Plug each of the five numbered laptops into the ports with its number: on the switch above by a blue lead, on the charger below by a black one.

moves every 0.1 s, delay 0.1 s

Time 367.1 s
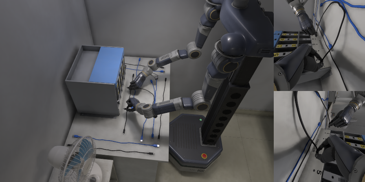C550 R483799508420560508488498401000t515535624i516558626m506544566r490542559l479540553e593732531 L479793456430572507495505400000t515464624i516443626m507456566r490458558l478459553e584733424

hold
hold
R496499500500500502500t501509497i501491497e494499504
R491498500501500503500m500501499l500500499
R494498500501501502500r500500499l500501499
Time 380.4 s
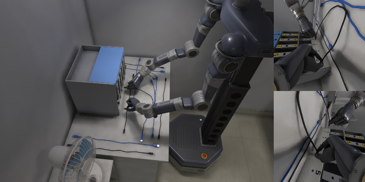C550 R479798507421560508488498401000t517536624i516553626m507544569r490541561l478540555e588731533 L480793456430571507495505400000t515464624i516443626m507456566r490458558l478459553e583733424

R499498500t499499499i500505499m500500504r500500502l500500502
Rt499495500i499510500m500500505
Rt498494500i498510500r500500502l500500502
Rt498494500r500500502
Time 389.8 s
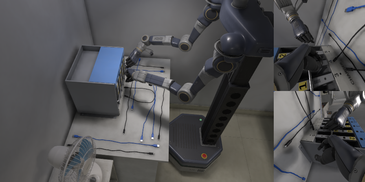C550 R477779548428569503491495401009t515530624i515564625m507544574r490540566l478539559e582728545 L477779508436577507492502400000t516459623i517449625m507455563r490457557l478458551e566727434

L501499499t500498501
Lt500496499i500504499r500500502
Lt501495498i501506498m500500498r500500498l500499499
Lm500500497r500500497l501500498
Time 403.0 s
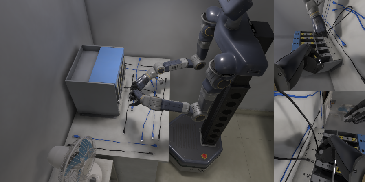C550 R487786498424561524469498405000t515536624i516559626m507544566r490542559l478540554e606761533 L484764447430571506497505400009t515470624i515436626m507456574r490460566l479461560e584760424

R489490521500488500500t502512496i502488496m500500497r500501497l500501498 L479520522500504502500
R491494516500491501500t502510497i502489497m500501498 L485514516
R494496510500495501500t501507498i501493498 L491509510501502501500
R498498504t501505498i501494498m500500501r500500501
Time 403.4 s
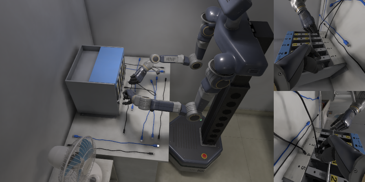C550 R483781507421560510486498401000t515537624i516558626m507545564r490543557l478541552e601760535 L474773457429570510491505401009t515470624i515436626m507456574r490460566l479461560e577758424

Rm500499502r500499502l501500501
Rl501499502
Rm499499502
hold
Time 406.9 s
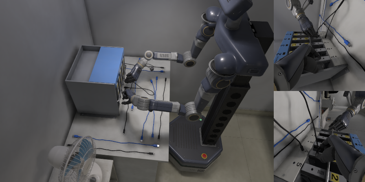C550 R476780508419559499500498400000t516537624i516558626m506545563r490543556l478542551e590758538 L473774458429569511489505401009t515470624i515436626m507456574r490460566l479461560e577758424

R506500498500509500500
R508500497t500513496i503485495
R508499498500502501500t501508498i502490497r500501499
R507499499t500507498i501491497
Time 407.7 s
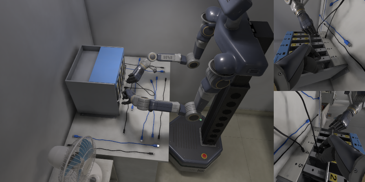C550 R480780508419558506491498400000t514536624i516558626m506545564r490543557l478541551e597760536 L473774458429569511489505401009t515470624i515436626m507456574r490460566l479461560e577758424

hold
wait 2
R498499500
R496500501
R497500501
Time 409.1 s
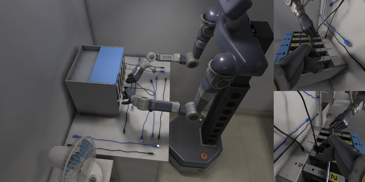C550 R478780508419558506491498400000t514536625i517558626m506545564r490543557l478541551e595759536 L473774458429569511489505401009t515470624i515436626m507456574r490460566l479461560e577758424

R499499501
R498499501
R498499500t502509497i500492498
R498499500500501500500
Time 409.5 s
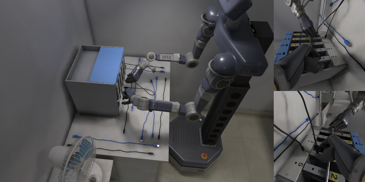C550 R477780509419558506491498400000t514536625i517558626m506545564r490543557l478541551e594759537 L473774458429569511489505401009t515470624i515436626m507456574r490460566l479461560e577758424

R498499500
R497499500500501501500
R497499501i502489497
R497499501t500509497i502487496r500500499
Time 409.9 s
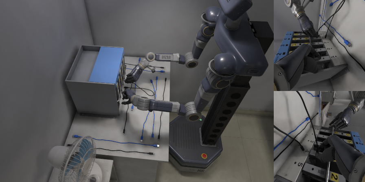C550 R477780508419558507490498400000t516538624i515560626m506545564r490543557l478541551e594759537 L473774458429569511489505401009t515470624i515436626m507456574r490460566l479461560e577758424

R496499502t500510497i503485495m500500499
Rt499512496i502484494
Rt499513495i503483493
Rt499515495i503481493
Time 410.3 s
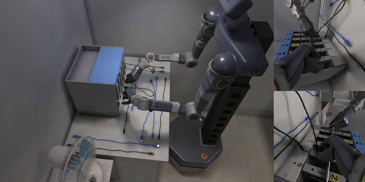C550 R476780508419558507490498400000t517538624i516559626m506545563r490543556l478541551e593759537 L473774458429569512489505401009t515470624i515436626m507456574r490460566l479461560e577758424

Ri503482493l500501499
hold
hold
hold
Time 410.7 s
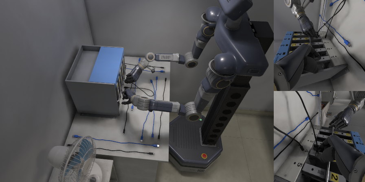C550 R476780508419558507490498400000t517538624i516559626m506545563r490543556l478542551e593759537 L473774458429569511489505401009t515470624i515436626m507456574r490460566l479461560e577758424

R502499502501500500500
R506499502501499500500t498514494
R507500501
R507499500t499510496i502487495
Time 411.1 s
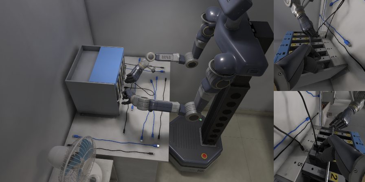C550 R477780509419558507491499400000t515538624i516559626m506545563r490543556l478542551e594759537 L473774458429569511489505401009t515470624i515436626m507456574r490460566l479461560e577758424

R507499499t500507498i501491497
R507500499t501507498l500500501
Ri501492498
Rm500500501l501499501
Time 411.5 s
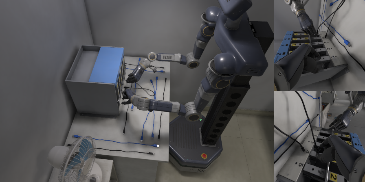C550 R480780508419558506491499400000t513536624i516558626m506545563r490543556l478542551e596760536 L473774458429569511489505401009t515470624i515436626m507456574r490460566l479461560e577758424

hold
hold
hold
R501498499499504500500
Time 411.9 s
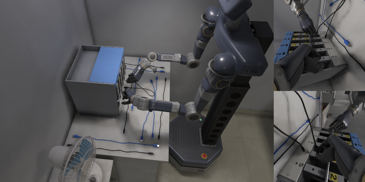C550 R480780508419558506491499400000t513536624i516558626m506545564r490543556l478541551e597760536 L473774458429569511489505401009t515470624i515436626m507456574r490460566l479461560e577758424

R502498498499509499500t502507498i501493498m500500501r500500501l500500501
R504497498500514499500
R505495501500517499500r500499502
R508493504500518499500t501506498m500499501l501500501
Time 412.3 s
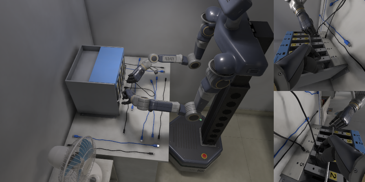C550 R480780508421559516478498402000t514536624i516558626m506545564r490543557l478541552e599760535 L473774458429569511489505401009t515470624i515436626m507456574r490460566l479461560e577758424

R512492509500518499500i501494498
R515491513499519499500m500500502
R517491516499519499500
R520491520499519499500t501506499m500500501l500499501
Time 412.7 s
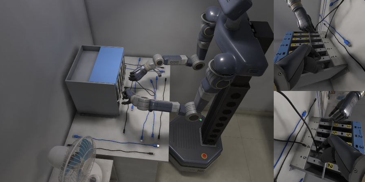C550 R485777512430561537452498412000t514536624i516559626m506544566r490542559l479541553e605761533 L473774458429569511489505401009t515470624i515436626m507456574r490460566l479461560e577758424

R523491523500519499500r500500501
R526492525500519499500i501493498
R528493528500519500500t501508498i501492498r500501500
R531494530500518500500t501509497i502491497m500500499r500501498l500501499
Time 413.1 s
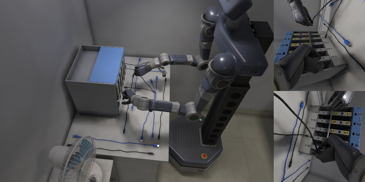C550 R497773525446562557427498432000t514536625i516559626m506544567r490542559l478540554e616760531 L473774458429569512489505401009t515470624i515436626m507456574r490460566l479461560e577758424

R533495532500518500500t501510497i502490497m500501498l500501498
R534497534501519500500t501511496i502489496m500500497r500501498
R535498535501519500500t501512496i501488496m500501497r500500498l500501498
R537500535501519500500
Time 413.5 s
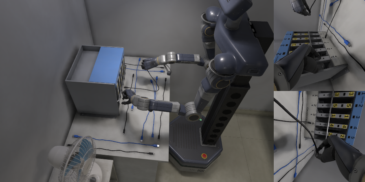C550 R510771538461562568412498452000t514537624i516558626m506545565r490543557l478541552e626758530 L473774458429569512489505401009t515470624i515436626m507456574r490460566l479461560e577758424

R537502535501519500500r500500499
R537504535501518500500
R537506535501518500500
R536509533501519500500t501508497i501491497
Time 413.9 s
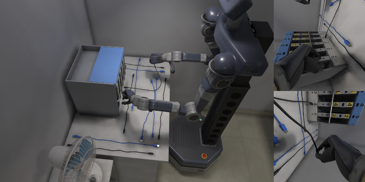C550 R527772554482561577402498478000t514537624i516558626m506545563r490543556l478542551e638754526 L473774458429569512489505401009t515470624i515436626m507456574r490460566l479461560e577758424

R535511532501519500500t501507498i501492498
R532513529501518500500t501506498i501494498m500499501l501500501
R529515525501518500500m500499502r500500502l501499502
R523517520501519499500m500499503r500499502
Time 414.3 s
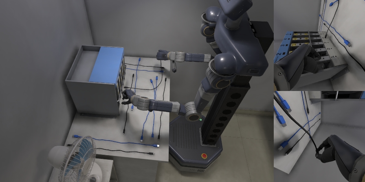C550 R544776568504560580400498507001t514536624i516558626m506545563r490543556l478542551e645750521 L473774458429569511489505401009t515470624i515436626m507456574r490460566l479461560e577758424

R517519516501519499500r500499502
R509521509500518500500
R502523502499518500500m500500501l500500501
R495524497499518500500
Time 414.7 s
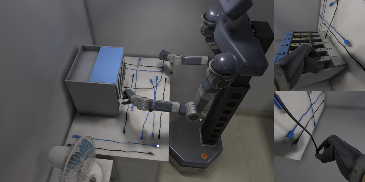C550 R552785575527560576406498535000t514536624i516558626m506544566r490542558l479541553e641752519 L473774458429569511489505401009t515470624i515436626m507456574r490460566l479461560e577758424

R491523495499518501500t501508498i501492498
R495521499498516501500t501509497i501491497m500500499r500500499l500500499
R501519504498514501500t502510497i502490497m500501498r499501498
R506516507498511501500t502511496i502489496m500501497l500501498
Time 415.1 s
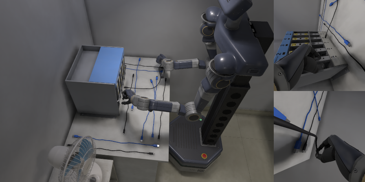C550 R550797574547562563421498561000t514536624i516558626m507544566r490542558l478541553e625758525 L473774458429569511489505401009t515470624i515436626m507456574r490460566l479461560e577758424

R508511508499507501500t501508498i501493498
R506505506t501506498i501494498m500499500l501500500
Rt501506499m500499502r500499501l501499501
Rr500499502l501499502
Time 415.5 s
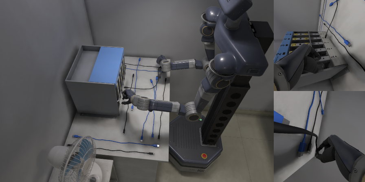C550 R553801576552563558426498568000t515536624i516558626m507545564r489543557l478542552e624759525 L473774458429569511489505401009t515470624i515436626m507456574r490460566l479461560e577758424

Rm500500502
hold
hold
hold
R501507499499501500500
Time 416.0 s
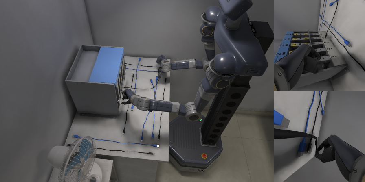C550 R553801576552563558426498567000t515536625i516558626m507544566r490542559l478541554e624759525 L473774458429569511489505401009t515470624i515436626m507456574r490460566l479461560e577758424

R502513498
R501512498
R501509499t500505498i500496499
R501505500t500502500i500499500
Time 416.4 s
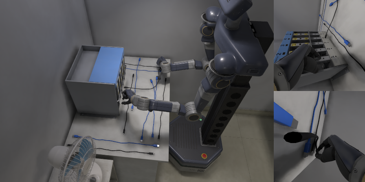C550 R553805576552563557427499568000t515536625i516558626m507544566r490542559l478541554e623759525 L473774458429569511489505401009t515470624i515436626m507456574r490460566l479461560e577758424

Rt500499500i500501500
Rt500498500i500502500
Rt500496500i500503500
Rt500495500i500504500
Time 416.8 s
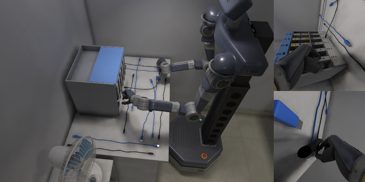C550 R553807576552563557427499568003t515534625i516560626m507544566r490542559l478541554e623759525 L473774458429569511489505401009t515470624i515436626m507456574r490460566l479461560e577758424

Rt500495500i499505500m500499503r500499503l500499502
Rm500498504r500499505l501498503
Ri499501500m500499504
Rm500499503r500500504l501499503
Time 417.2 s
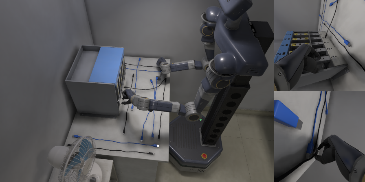C550 R553807576552563557427499568010t514529625i515565626m507543569r490541561l478540555e623759525 L473774458429569511489505401009t515470624i515436626m507456574r490460566l479461560e577758424

Rm500500502
Rm500500502
Rl500500501
Rm499501502
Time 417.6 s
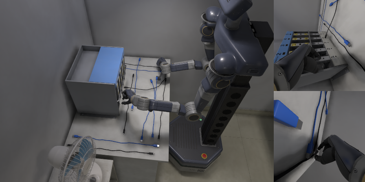C550 R553807576552563557427499568010t514529625i515565626m507542572r490541565l479538558e623759525 L473774458429569511489505401009t515470624i515436626m507456574r490460566l479461560e577758424

R501499500l500501501
R501493500r500499501
R501485500
R501474500
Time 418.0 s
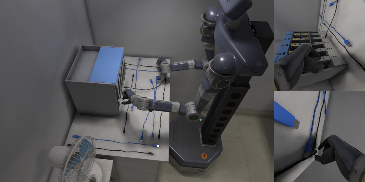C550 R553803576552563557427499568010t514529625i515565626m506543574r490540566l478539560e624759525 L473774458429569511489505401009t515470624i515436626m507456574r490460566l479461560e577758424

R501467500
R501477500
hold
hold
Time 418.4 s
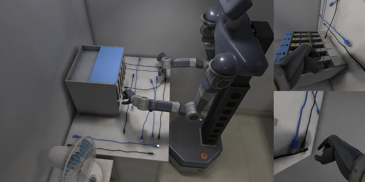C550 R553794576552563557427499568010t514529625i515565626m506543574r490540566l479539560e624759525 L473774458429569511489505401009t515470624i515436626m507456574r490460566l479461560e577758424

hold
hold
R500493499498500503500t501501499i500499499 L503499501
R498486499495500505500 L504500503500501500500
R497480500492500507500t500501500 L504500505500502500500
